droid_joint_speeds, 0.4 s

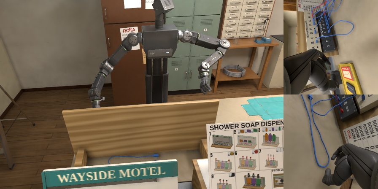R joints 8 48 -6 70 68 -42 -59, 511 -503 38, 18 -29 -94, 85 53 0, 16, tips 14 20 91, 14 60 91, 5 37 63, -9 34 56, -18 33 49. L joints 19 76 -49 130 4 -47 14, 471 301 187, 56 47 -68, -64 77 0, 15, tips 14 -20 91, 14 -59 92, 5 -36 63, -8 -34 55, -18 -33 50. Torso joints 817. Base. Camera 1718 -228 1019, -84 3 -54, 7 100 -4

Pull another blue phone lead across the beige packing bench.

[0.09, -0.07, -0.04, -0.20, 0.17, 0.01, -0.35, 0.89, 0.002, 0.014, 0.001, 0.001, -0.014, 0.000, 0.000, 0.000, 0.000, 0.000, 0.000, 0.000, 0.000, 0.000, 0.000, 0.00, 0.00, 0.00, 0.00, 0.00, 0.00, 0.00, 0.81, 0.000, 0.000, 0.000, 0.000, 0.000, 0.000, 0.000, 0.000, 0.000, 0.000, 0.000, 0.000, 0.000, 0.000, 0.000, 0.000, 0.000, 0.000, 0.000]
